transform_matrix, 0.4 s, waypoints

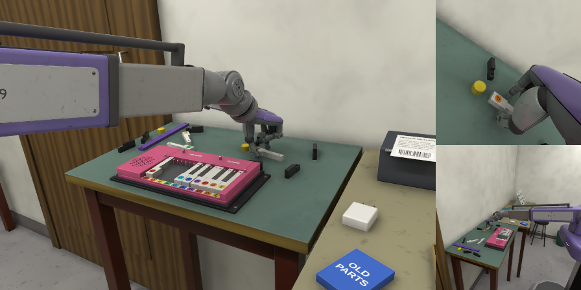R 788 -189 878, 12 -5 -99, 94 -33 13, 11, tips 15 26 122, 15 69 123, 7 37 86, -9 32 78, -18 32 70. Base. Camera 31 -453 1214, 83 42 -37, 43 -90 -7
matrix: 0.331 0.935 0.123 0.788 0.944 -0.328 -0.046 -0.189 -0.003 0.132 -0.991 0.878; gripper: 0.011; thumb: 0.015 0.026 0.122; index: 0.015 0.069 0.123; middle: 0.007 0.037 0.086; ring: -0.009 0.032 0.078; little: -0.018 0.032 0.070
base: 0.000 0.000 0.000

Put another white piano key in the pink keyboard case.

matrix: 0.335 0.933 0.132 0.788 0.942 -0.331 -0.046 -0.189 0.001 0.140 -0.990 0.878; gripper: 0.003; thumb: 0.015 0.031 0.122; index: 0.016 0.062 0.122; middle: 0.007 0.037 0.087; little: -0.018 0.032 0.071
base: -0.001 0.000 0.000
